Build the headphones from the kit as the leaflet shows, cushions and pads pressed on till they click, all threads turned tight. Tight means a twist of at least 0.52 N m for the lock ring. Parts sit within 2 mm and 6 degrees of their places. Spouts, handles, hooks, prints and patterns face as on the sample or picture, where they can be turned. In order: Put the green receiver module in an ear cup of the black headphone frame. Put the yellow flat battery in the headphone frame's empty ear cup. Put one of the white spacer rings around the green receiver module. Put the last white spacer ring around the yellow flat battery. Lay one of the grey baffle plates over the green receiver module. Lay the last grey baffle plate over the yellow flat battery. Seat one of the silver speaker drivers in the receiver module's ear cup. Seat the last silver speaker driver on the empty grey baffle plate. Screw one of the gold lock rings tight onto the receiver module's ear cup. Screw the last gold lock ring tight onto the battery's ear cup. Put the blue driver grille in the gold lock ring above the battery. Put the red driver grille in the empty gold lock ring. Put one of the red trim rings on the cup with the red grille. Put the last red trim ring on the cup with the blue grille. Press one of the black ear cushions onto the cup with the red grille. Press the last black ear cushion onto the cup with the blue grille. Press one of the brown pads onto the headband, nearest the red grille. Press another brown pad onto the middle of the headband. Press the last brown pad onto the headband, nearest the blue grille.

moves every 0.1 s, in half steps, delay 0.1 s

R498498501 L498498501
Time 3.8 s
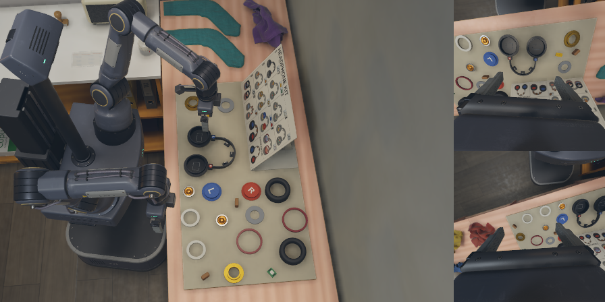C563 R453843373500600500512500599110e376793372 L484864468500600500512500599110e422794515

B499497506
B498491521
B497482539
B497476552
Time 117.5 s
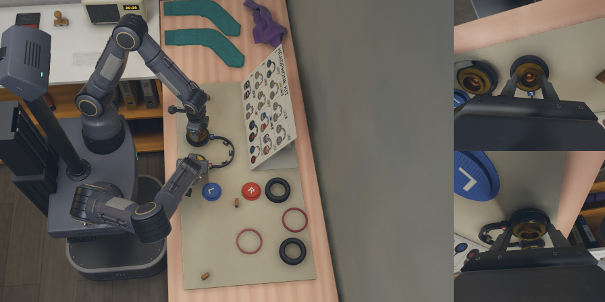C563 R472917446503586550400500506076e448820357 L473914477499600500541500591047e425801506

L498498499498612501500
L498498499500612500500
L498498499500614500500
L498498499498614501500
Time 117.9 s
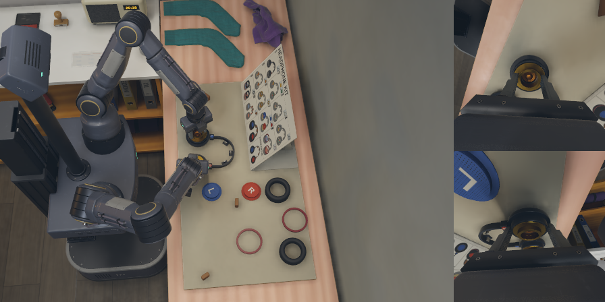C563 R472917446503586550400500506076e448820357 L473914477499600501595500532047e426804512

L498498501498614501500
L498498499500614500500
L498498499500612500500
L498498499498614501500
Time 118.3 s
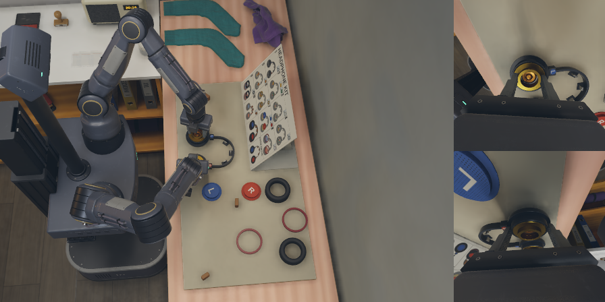C563 R472917446503586550400500505076e448820357 L473914477500600501588501453047e428807517

L498498499498614501500
L498498499500612500500
L498498499500612500500e507524533
L498498499498612501500
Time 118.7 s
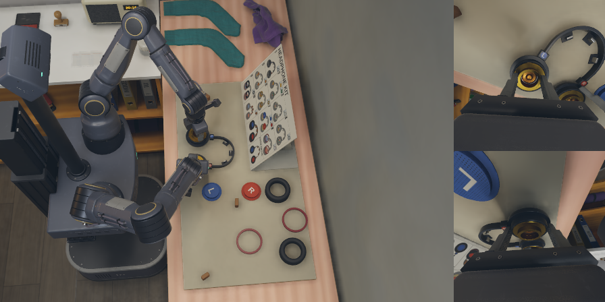C563 R472917446503586550400500505076e448821357 L473914477500600501524501403047e429811523

L498498501498612501500
L498498501500586500500
L498498499500546500500
hold
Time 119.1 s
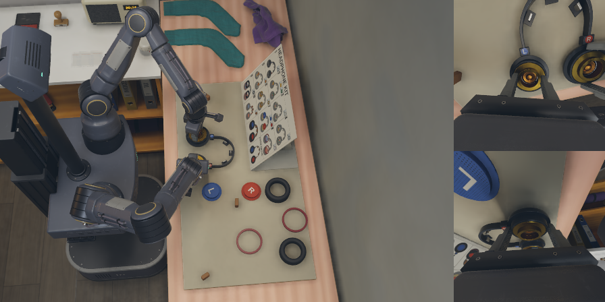C563 R472917446503587550400500505076e448821357 L473914477500600501465501406047e430814528

hold
L498498499500516500500
L498498499500530500500
L498498499500522500500
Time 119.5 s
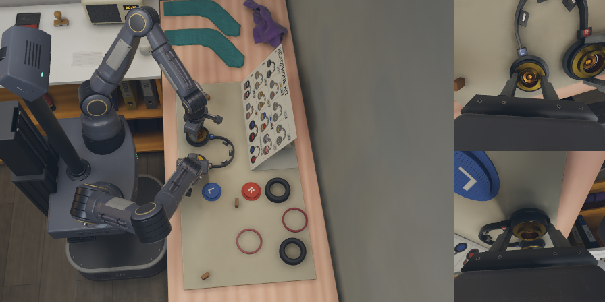C563 R472917446503587550400500505076e448821357 L473914477500600501454501411047e431815528

hold
hold
L498498499500500500511
hold
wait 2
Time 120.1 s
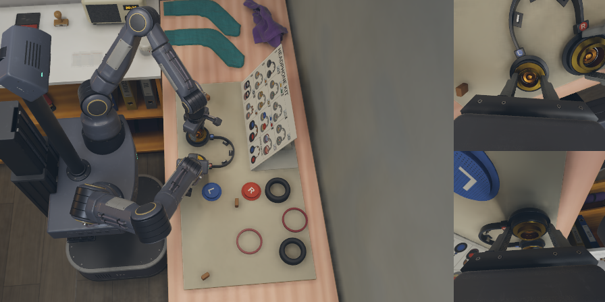C563 R472917446503587550400500505076e448821357 L473914477500600501451501413048e431815529

hold
hold
L498498501500498500500
L498498501500484500500
L498500501500468500500
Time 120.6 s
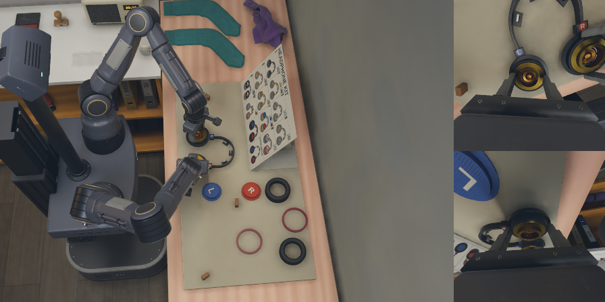C563 R472917446503587550400500506076e448820357 L473914477500600501455501411058e431815528

L500500500500452500500
L500498500500438500500
L498498501500414500500
L498498501500398500500
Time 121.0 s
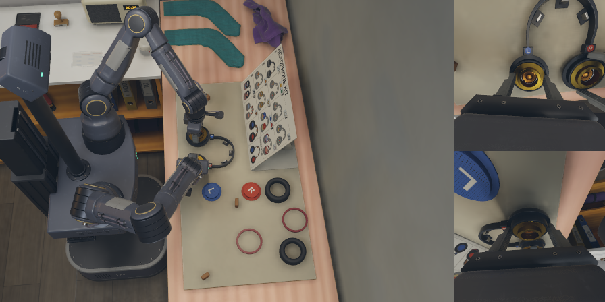C563 R472917446503587550400500506076e448820357 L473914477500600500500500400058e430812525

L498500501500388500500
L498498501500386500500
L498498499500384500500
L498498499502386499500
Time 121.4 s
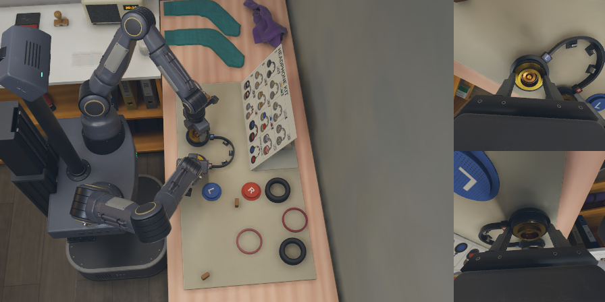C563 R472917446503587550400500506076e448820357 L473914477500600500573500432058e428808520

L498500501502384499500
L498500501500388500500
L498498501500386500500
L498498501500388500500
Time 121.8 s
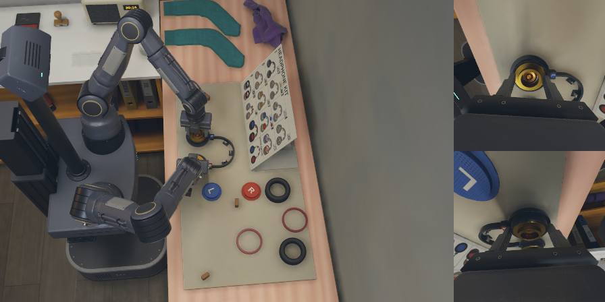C563 R472917446503587550400500506076e448820357 L473914477500600500600500509058e427805514

L499498498500384500500
L499498498500390500500
L498498501500406500500
L498500501500428500497
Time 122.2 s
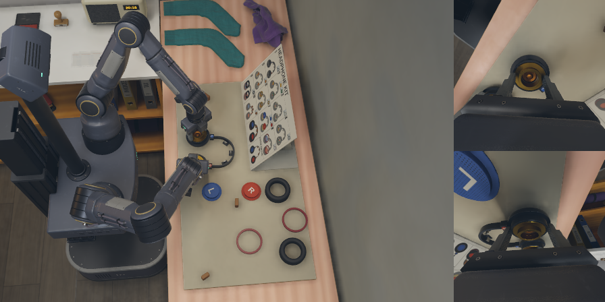C563 R472917446503587550400500506076e448820357 L473914477500600500564500577058e425802508

L498500501500460500496
hold
L498498501500498500500
hold
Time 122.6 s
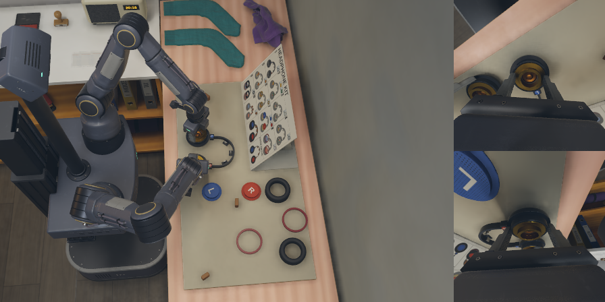C563 R472917446503587550400500506076e448820357 L473914477500600500549500587054e425802507

L498498501500500500497
hold
L498500501500500500497
hold
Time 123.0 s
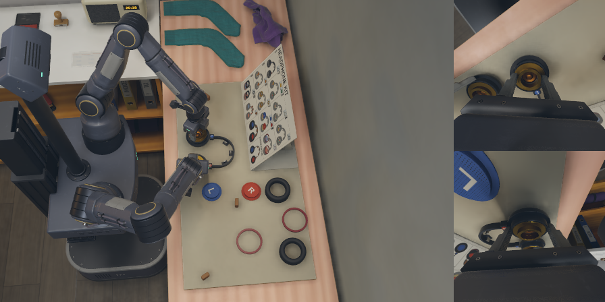C563 R472917446503587550400500506076e448820357 L473914477499600500549500587048e425802507

L498500499500500500497
hold
L498498499
L498498499500506500500
L498498499500526500500
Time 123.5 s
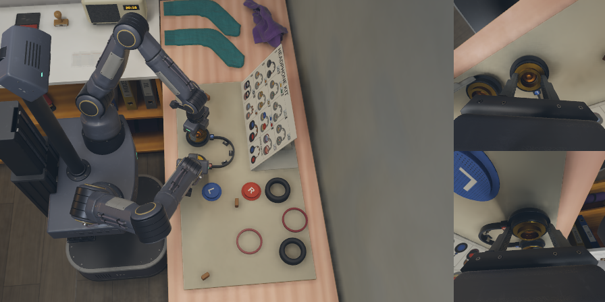C563 R472917446503587550400500506076e448820357 L473914477499600500550500587047e425802507

L498498501500552500500
L498498501500580500500
L498498499500604500500
L498498499500612500500
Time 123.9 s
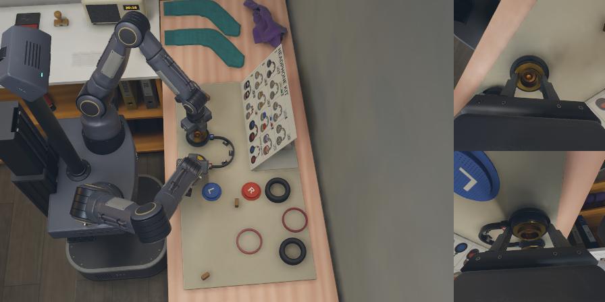C563 R472917446503587550400500505076e448820357 L473914477499600500588500548047e426804511

L498498499500612500500
L498498499498592501500
L498498499498570501500
L498498499500538500500
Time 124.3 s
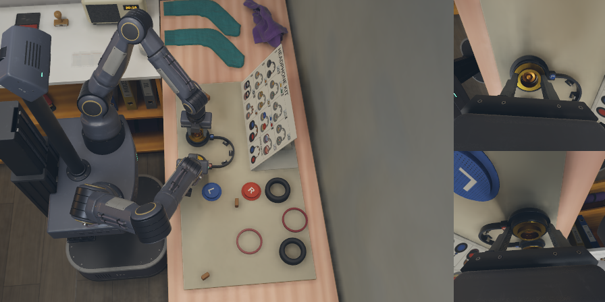C563 R472917446503587550400500506076e448820357 L473914477500600500599500483047e427806516

L498498499500516500500
L496498499500504500496
L496500499500502500508
hold
hold
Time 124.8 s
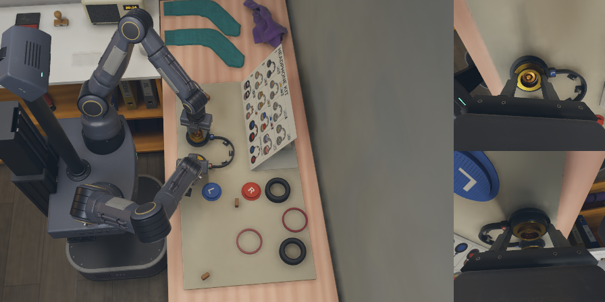C563 R472917446503587550400500506076e448820357 L473914477500600501597500477047e427806516

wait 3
L498498499500502500490
L498498499500506500500
L498500499500526500500
L496500499498544501500
L496498499498536501500
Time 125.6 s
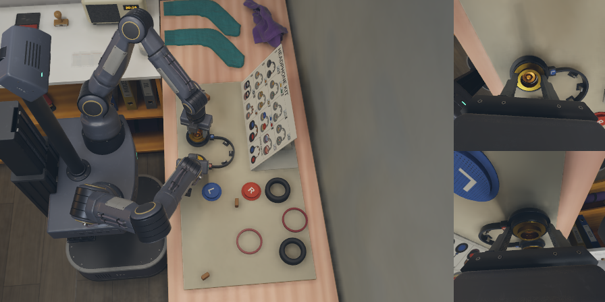C563 R472917446504587550400500506076e448820357 L473914477500600501593500464046e427807517

hold
hold
L496500499500510500500
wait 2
L496498499500504500500
R500498500500496500515 L498498501500498500511
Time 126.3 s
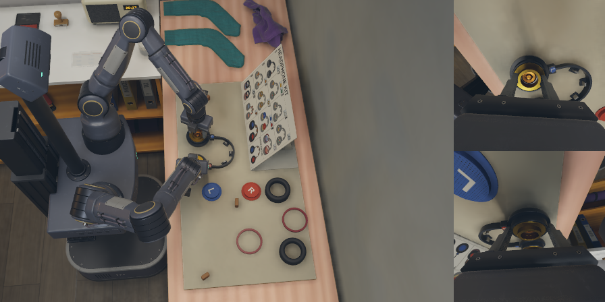C563 R472917446504587550400500507076e448820357 L474914477500600501592500461046e428807517

L498498501500498500500
hold
R496500501
hold
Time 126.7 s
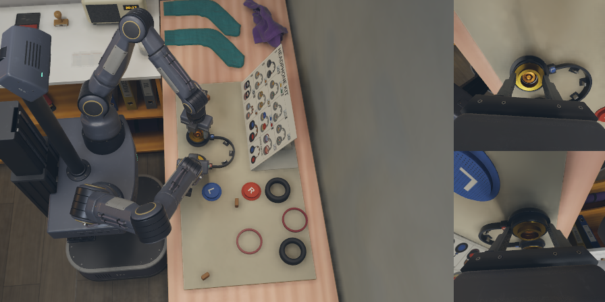C563 R472917446503587550400500506091e448820357 L474914477500600501592500461057e427807517

hold
R499494498 L500496500
R499478490 L499476502
R502464477496500501500 L494456510500498500500
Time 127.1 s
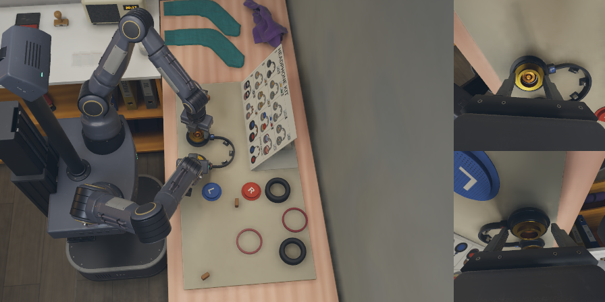C563 R472915446503587550400500506091e447820356 L474913477500600501592500461057e426806517

R515466456484500500500 L483450536500494500500
R532478437467500501477 L471454568500492500500
R552500419449500502500 L461462598500490500500
R562514410441500504500 L456466610500486500500
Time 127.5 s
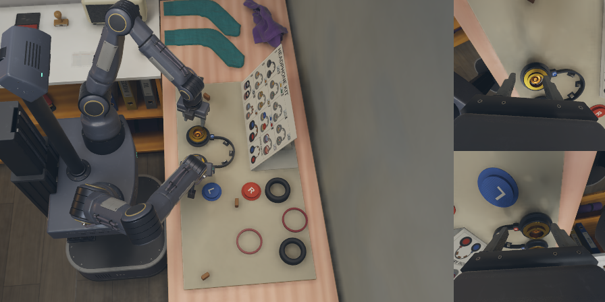C563 R478911433502595530400500505083e443815357 L469903490500600500594500466057e412801522

R556514420447502503500 L453468615500486500500
R541510441459502501500 L454466617500486500500
R520506469477500500500 L455468612500486500500
R505502488 L458470608500486500500
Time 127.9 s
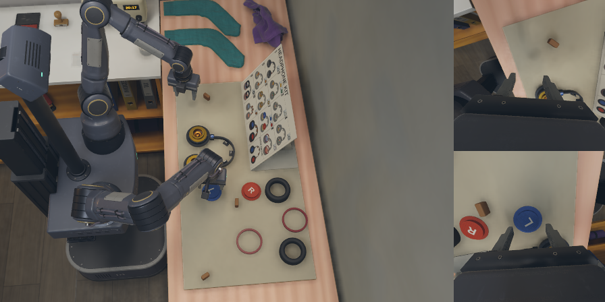C563 R487913420500600501400500506068e448816364 L460896515500600500597499477057e393796524

L464474587501490502500
L475482559501494502500
L486490531
L494496510502498499500
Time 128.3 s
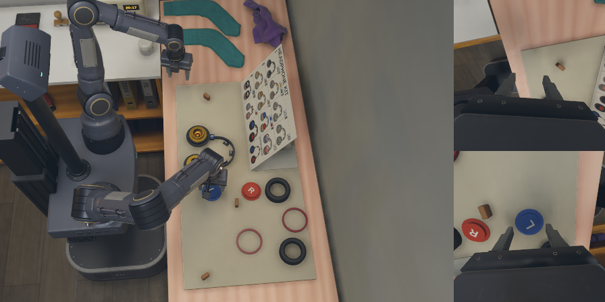C563 R487913420500600500400500506068e448816364 L454892529500600499598500482057e387795522

L498498501
hold
hold
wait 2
L499500498
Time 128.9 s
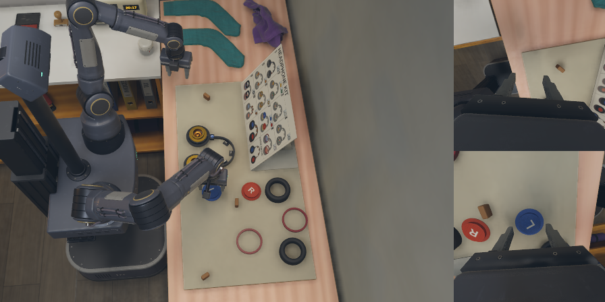C563 R487913420500600500400500506068e448816364 L454892529500600500598500482057e387795522

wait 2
L498498499
hold
R498508501
R498526501
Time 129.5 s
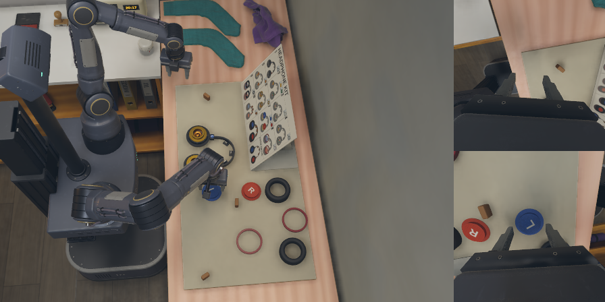C563 R487914420500600500400500506068e448816365 L454892529500600500598500482057e387795522

R498534501
R498532499e519518501
R498522499e515514500
R498512499e509508502
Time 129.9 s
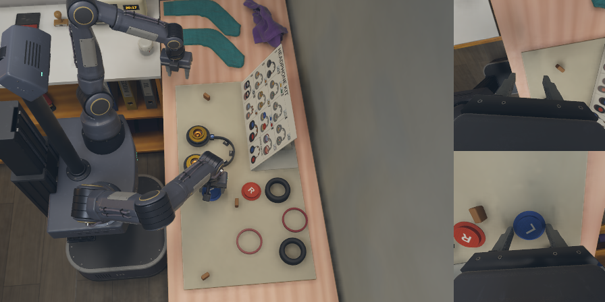C563 R487921420500600500400500506068e451819365 L455892529500600500598500482057e387795522

R498506501e505504503
Re502502501
hold
R499498498499500498481
hold
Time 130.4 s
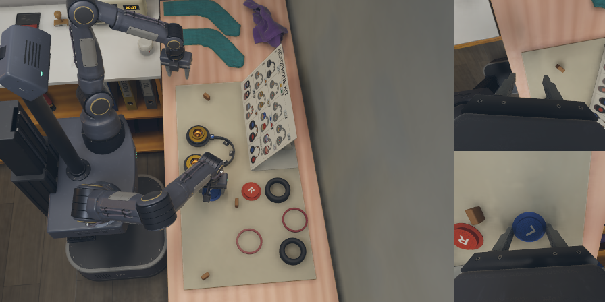C563 R487922420500600500400500506068e452819365 L454893529500600500598500482057e387795522

R498498499500500500500
hold
hold
hold
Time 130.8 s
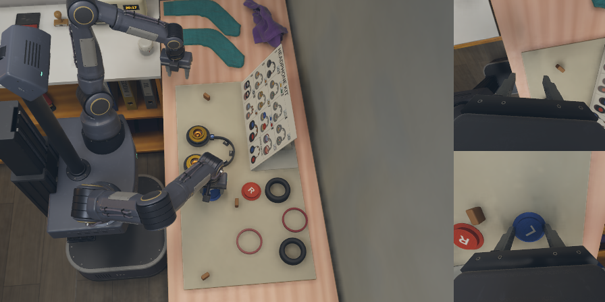C563 R487921420500600500400500506055e452819365 L454892529500600500598500482057e387795522

hold
hold
R498476501500500500493
R499450502500500500504
R494428516499504498500
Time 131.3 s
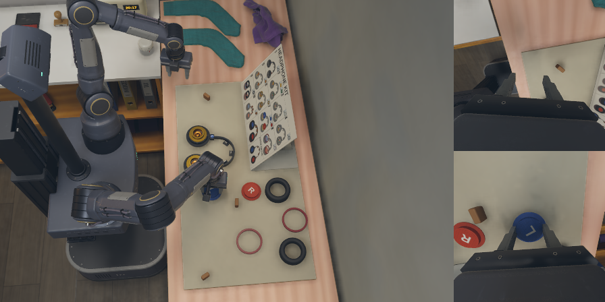C563 R487917420500600500400500506054e449817365 L455892529500600500598500482057e387795522

R489422534499508496500
R480442568500516494500
R471472597502522491500
R466494616502526491500e518500578
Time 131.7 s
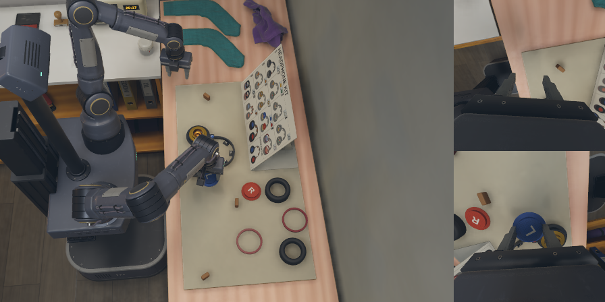C563 R484905434505600500402504517054e447811373 L454892529500600500598500482057e387795522

R465500618501528489500e518504586
R462502623503528489500e514504596
R463502620505528488500e508504602
R467502611506526490500e500508598
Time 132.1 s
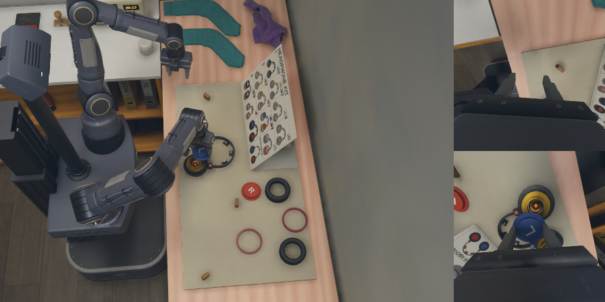C563 R477906460512599499408512537054e450812393 L454892529500600500598500482057e387795522

R470504600504524491500e494510591
R477508573504518493500e496512568
R485512544503510495500
R494510516501504498500
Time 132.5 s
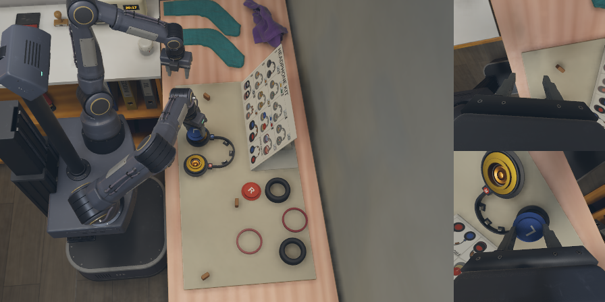C563 R472908476517598499414516549054e449814408 L454893529500600500598500482057e387795522

hold
hold
hold
hold
R501506496
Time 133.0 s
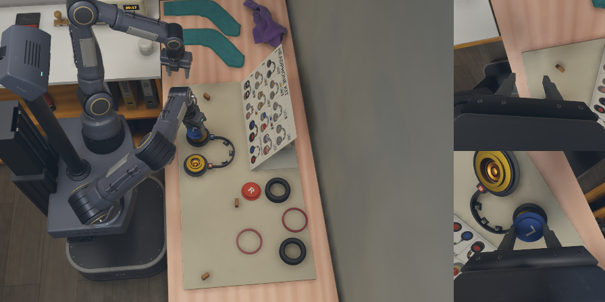C563 R472908477518598499414516549054e449815409 L454893529500600500598500482057e387795522

R501516496499502502500
R501516496
R501512498500500500500
R505506496
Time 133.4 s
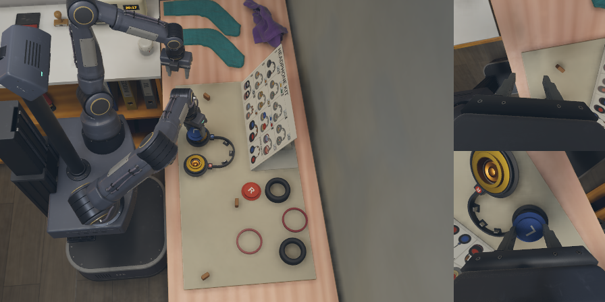C563 R473911477517599499415515550054e450816410 L455893529500600500598500482057e387795522

R507502496500500500500
R506502498500500508500
R501506498500500516500
R499508498502500522500
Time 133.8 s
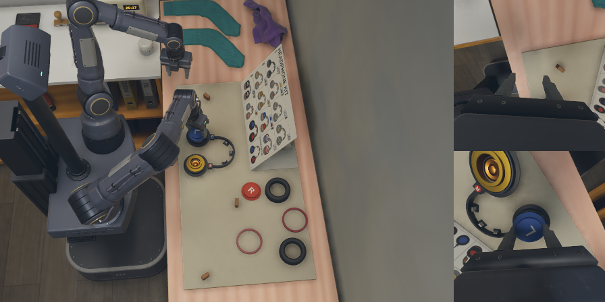C563 R474913477511599499414510550054e453819409 L454893529500600500598500482057e387795522

R498508499500500523500
R498504499500500516500
R498502499
R497500497
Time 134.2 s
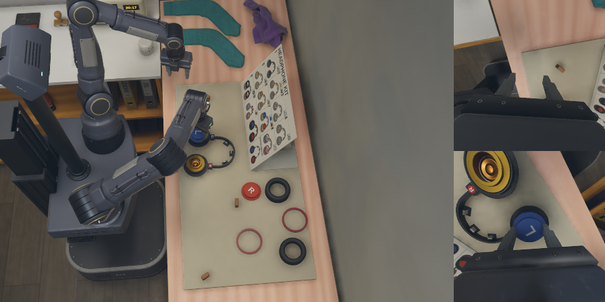C563 R474914477499600500413499550054e456823408 L455893529500600500598500482057e387795522

hold
hold
hold
R498500499500500500510
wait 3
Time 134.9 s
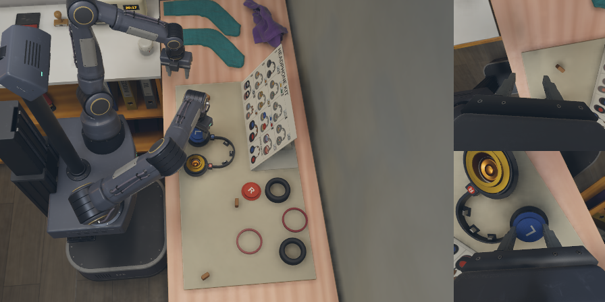C563 R473914477500600500413500550060e456822408 L454893529500600500598500482057e387795522

hold
hold
R499488498
R501468498
R509456487
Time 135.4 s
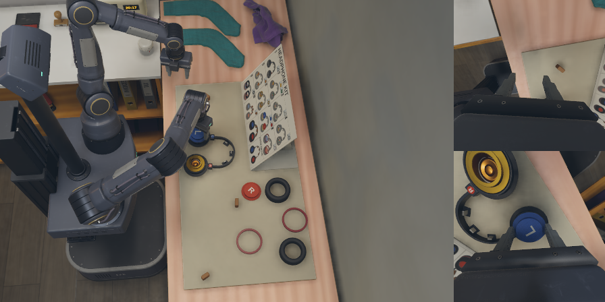C563 R474912477499600500413500550064e456821407 L455893529500600500598500482057e387795522

R522462469
R546478448500500500504
R563498428
R574508415
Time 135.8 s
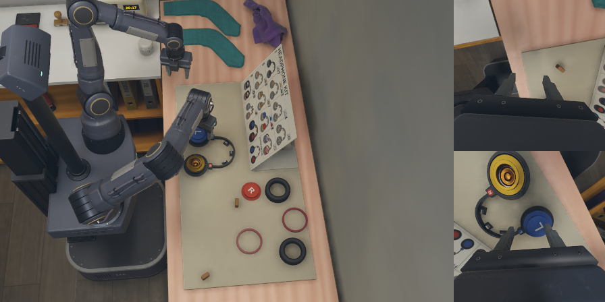C563 R480906469499600500413500549064e456820399 L454893529500600500598500482057e387795522

R580512409e518516439
R582512408e519520441
R582514408e516522446
R580514409e514522453
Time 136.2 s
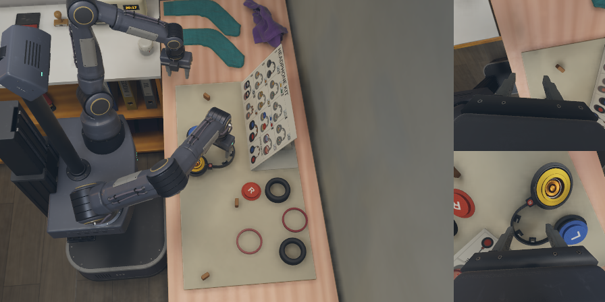C563 R497909450499600500413499549068e459823386 L455892529500600500598500482057e387795522

R578512409e513524457
R579512411499502498500e514528461
R576512414
R566510425
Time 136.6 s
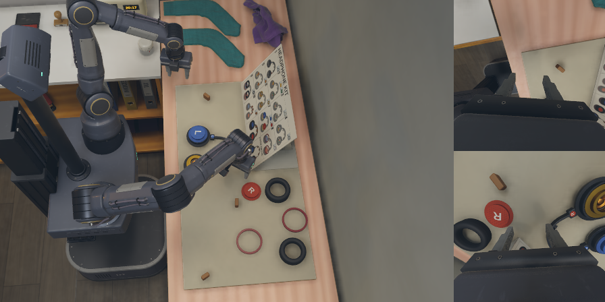C563 R514912431500600500413500550068e462829378 L454893529500600500598500482057e387795522

R552506442
R528504467
R510502485
R501498496
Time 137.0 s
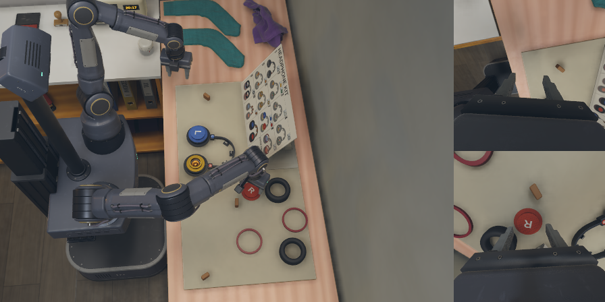C563 R524914420500600500414500550068e463832376 L455892529500600500598500482057e387795522

hold
hold
hold
R497516503
R497532503502498499500
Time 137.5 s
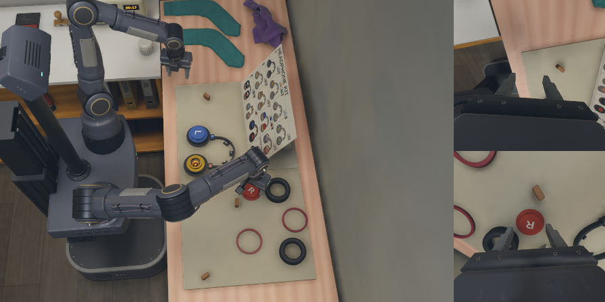C563 R524914420500600500414500550068e464832376 L454892529500600500598500482057e387795522

R496536501
R498528499
R498518501
R498508501
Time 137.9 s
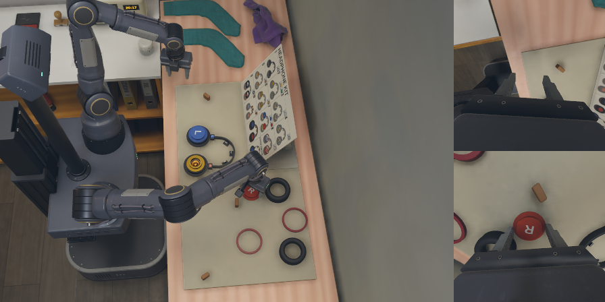C563 R524921421500600500413500549068e465835376 L455892529500600500598500482057e387795522

R498502499
hold
R499498498500500500481
R500498500
